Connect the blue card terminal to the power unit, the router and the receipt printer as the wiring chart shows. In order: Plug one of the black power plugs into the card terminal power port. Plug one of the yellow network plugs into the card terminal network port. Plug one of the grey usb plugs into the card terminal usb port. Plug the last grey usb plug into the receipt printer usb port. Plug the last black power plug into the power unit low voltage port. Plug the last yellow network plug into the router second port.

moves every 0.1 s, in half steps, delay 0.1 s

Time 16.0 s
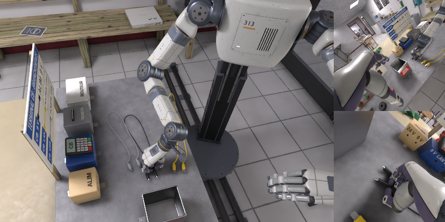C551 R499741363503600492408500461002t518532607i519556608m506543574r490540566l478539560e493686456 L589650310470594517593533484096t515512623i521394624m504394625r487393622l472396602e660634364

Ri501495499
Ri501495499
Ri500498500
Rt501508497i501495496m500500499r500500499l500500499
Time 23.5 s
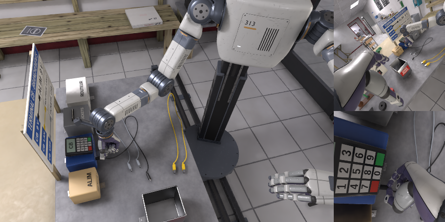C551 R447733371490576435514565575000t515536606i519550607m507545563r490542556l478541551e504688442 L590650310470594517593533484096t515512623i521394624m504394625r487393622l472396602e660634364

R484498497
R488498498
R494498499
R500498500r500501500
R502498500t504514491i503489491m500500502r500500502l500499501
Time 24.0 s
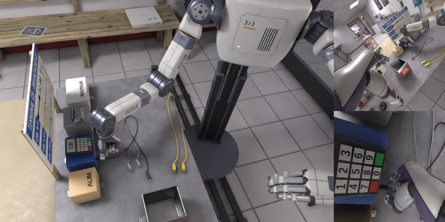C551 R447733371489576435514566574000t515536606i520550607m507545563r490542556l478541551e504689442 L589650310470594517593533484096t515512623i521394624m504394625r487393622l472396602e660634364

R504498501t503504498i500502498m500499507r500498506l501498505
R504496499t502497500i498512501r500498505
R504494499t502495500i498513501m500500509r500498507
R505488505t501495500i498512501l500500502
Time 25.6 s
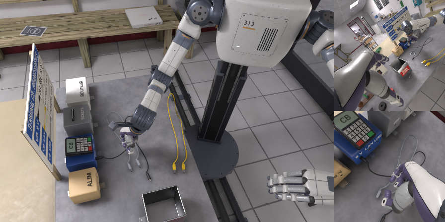C551 R475717373495590456448535578011t517529606i517566608m507544574r490540566l478539560e510693448 L589650310470594517593533484096t515512623i521394624m504394625r487393622l472396602e660634364

R609502487524456523500e613528486
R625508484527450530500e583518502
R627514484527448530500e559512510
R625522486527448530500e551508510
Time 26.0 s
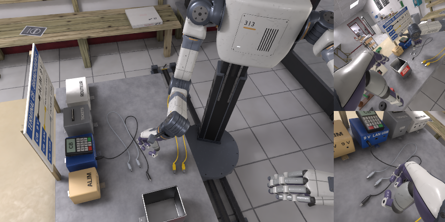C551 R499718370490595471420509559011t517529606i517566608m507544574r490540566l478539560e529697447 L590650310470594517593533484096t515512623i521394624m504394625r487393622l472396602e660634364

R621528485525450527500e544506507
R615532484525450527500
R609538487525450527500
R594542488524452525500
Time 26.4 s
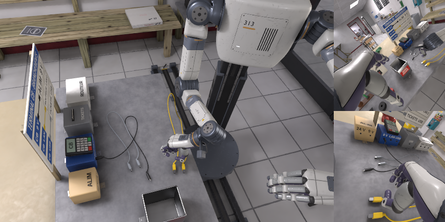C551 R523724368478596483405482526011t517529606i517566608m507544574r490540566l478539560e536698448 L589650310470594517593533484096t515512623i521394624m504394625r487393622l472396602e660634364

R584544490524454523500
R558538493517466518500
R540528496512476513500
R519516498505488505500
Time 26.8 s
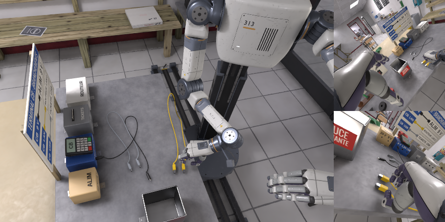C551 R537733366467594489406466496011t517529606i517566608m507544574r490540566l478539560e539698447 L589650310470594517593533484096t515512623i521394624m504394625r487393622l472396602e660634364

R506504499
hold
hold
R491504504
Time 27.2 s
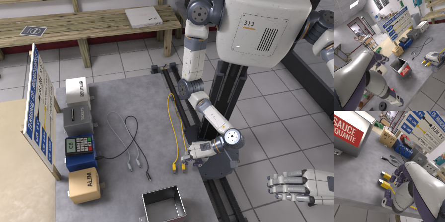C551 R537733366467594489406467495011t517529606i517566608m507544574r490540566l478539560e540698447 L589650310470594517593533484096t515512623i521394624m504394625r487393622l472396602e660634364

R482506511500498500500
R472510517e472504519
R466514520502498500500
R468518518
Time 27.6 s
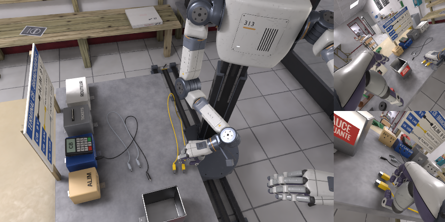C551 R531735370467594489406467493011t517529606i517566608m507544574r490540566l478539560e535699451 L589650310470594517593533484096t515512623i521394624m504394625r487393622l472396602e660634364

R479520512500498500500
R493520507
R498518502
R500512500
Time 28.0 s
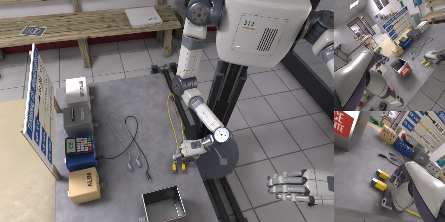C551 R529739371468594489406467493011t517529606i517566608m507544574r490540566l478539560e533699453 L589650310470594517593533484096t515512623i521394624m504394625r487393622l472396602e660634364

R498510500
R498510500t501504501i501495500
hold
Ri501495500
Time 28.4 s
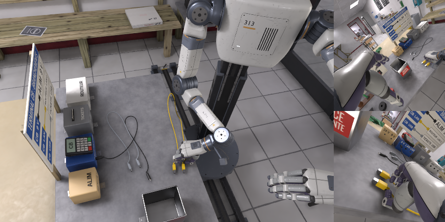C551 R530739371469594488406468493007t517531607i518562608m507544574r490540566l478539560e533699453 L590650310470594517593533484096t515512623i521394624m504394625r487393622l472396602e660634364

Ri500495500
Rt500503499i500495500
Rt500499500i500495500
Rt500497500i500495500
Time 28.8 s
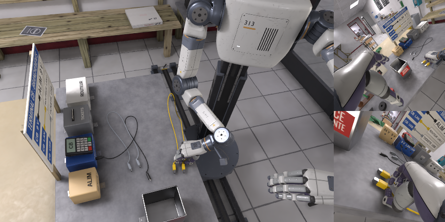C551 R530739371469594488406468493002t517533606i518557608m507544574r490540566l478539560e533699453 L590650310470594517593533484096t515512623i521394624m504394625r487393622l472396602e660634364

Ri501495500
Ri501495500
Ri501495499
Ri500495499
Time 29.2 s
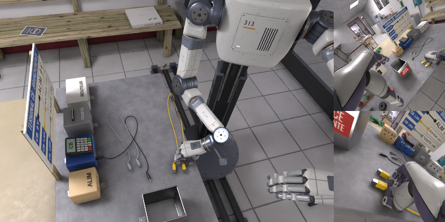C551 R529739371468594488406468493000t517532606i520551608m507544574r490540566l478539560e533699453 L589650310470594517593533484096t515512623i521394624m504394625r487393622l472396602e660634364

Rt501501500i500498499
Rt502509496i502492494m500500498r500500498l501500498
Rt502517492i503486489m500500497r500500497
Rt502519490i504483486m500500497l501500497
